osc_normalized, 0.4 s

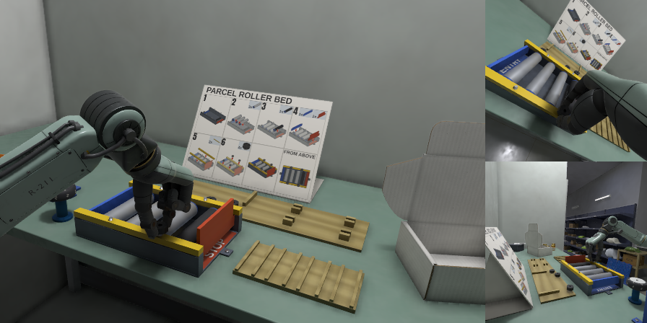R 502 -86 904, 0 0 -100, 100 6 0, 12, tips 20 34 148, 21 77 150, 8 54 76, -13 52 67. Camera 15 -529 1283, 81 46 -35, 51 -86 6

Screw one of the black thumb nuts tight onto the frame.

[-0.109, -0.097, 0.012, 0.000, -0.003, 0.055, 0.73, -0.003, -0.027, 0.003, -0.001, 0.030, 0.003, 0.000, 0.000, 0.000, 0.000, 0.000, 0.000]
